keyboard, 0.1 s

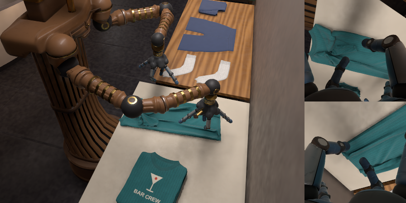R 309 1167 960, 2 100 -1, 1 1 100, 39, tips 0 -30 177, 144 0 160, 0 28 176, -145 0 159. L 39 1115 1317, 2 100 0, 58 -1 82, 51, tips 0 35 179, 146 0 158, 0 -36 179, -146 0 157. Base. Camera 2131, 0 72 70, 100 0 0

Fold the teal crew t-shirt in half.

R> d2 r1 q3 x23 thumb 0 -3 1 index 1 0 -1 middle 0 4 2 ring -1 0 -1 L> d20 r1 w2 e4 x2 thumb 0 -2 -1 middle 0 3 -1 ring 1 0 1
